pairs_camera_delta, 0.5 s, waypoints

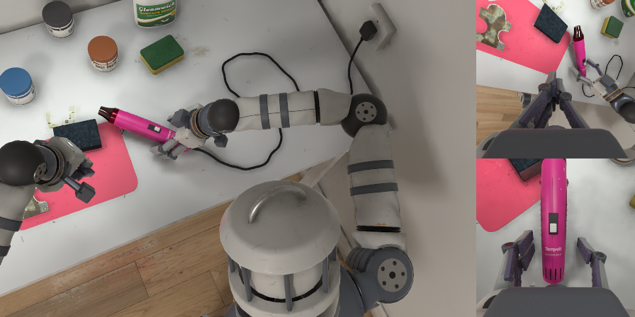R -167 -54 1181, -61 13 78, 28 -89 37, 78. L -292 12 950, 9 2 100, 64 -77 -4, 0. Camera 1131, 14 -34 -93

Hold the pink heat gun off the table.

R: position x=+0 y=+0 z=+0 grip=-42 | L: position x=+0 y=+0 z=+0
